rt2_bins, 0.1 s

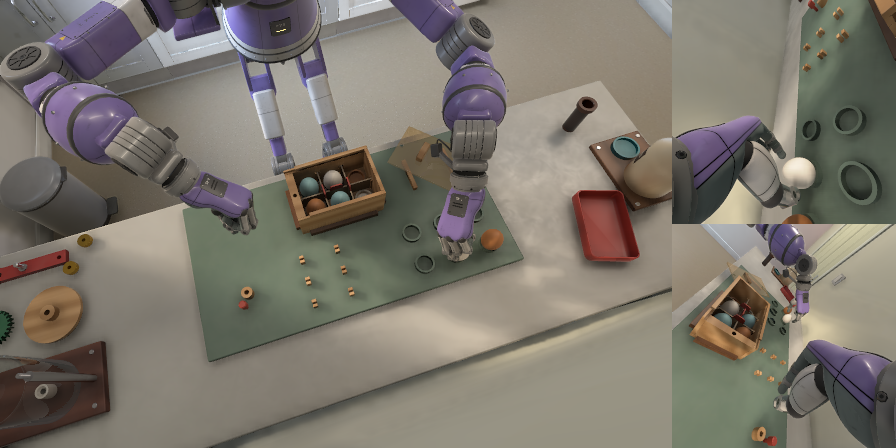R 565 -206 167, 29 -11 -95, 35 94 0, 0, tips 15 36 124, 16 57 126, 6 44 74, -10 40 66. L 701 206 71, 36 30 -88, -64 77 0, 29, tips 15 -16 124, 15 -77 126, 6 -43 74, -10 -40 66. Base. Camera 888 -88 825, -38 8 -92, 30 95 -4

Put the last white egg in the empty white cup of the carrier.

0 128 128 128 128 128 128 255 128 128 128 128 128 128 128 128 128 128 128 128 128 128 125 128 128 128 179 128 128 128 128 128 128 128 128 128 128 128 128 128 128 128
